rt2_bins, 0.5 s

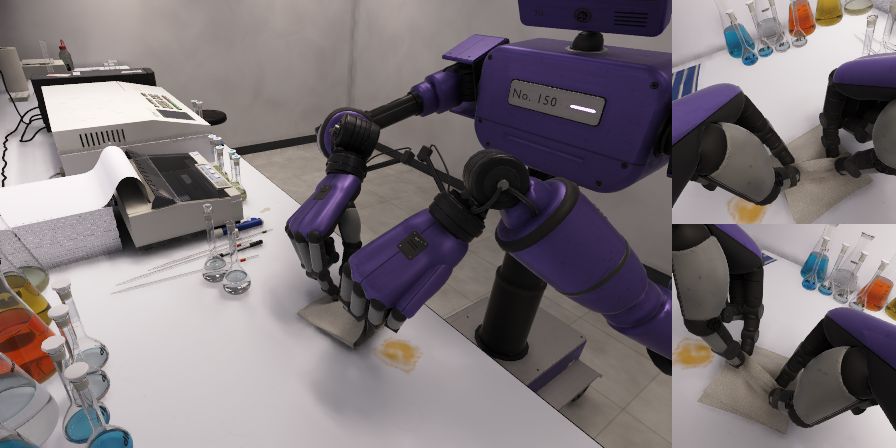R 850 41 33, -4 34 -94, 99 17 2, 0, tips 28 72 215, 29 97 217, 11 79 110, -18 75 98, -39 73 89. L 859 134 58, -7 -34 -94, -100 -4 9, 0, tips 28 -69 215, 29 -95 217, 12 -79 110, -18 -75 98, -39 -73 89. Camera 1256 593 583, -50 -71 -50, -83 56 4

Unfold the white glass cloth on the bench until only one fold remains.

0 129 128 131 128 128 128 255 128 128 128 128 128 128 128 128 128 128 128 128 128 128 128 127 127 124 127 116 130 255 128 128 128 128 128 128 128 128 128 128 128 128 128 128 128
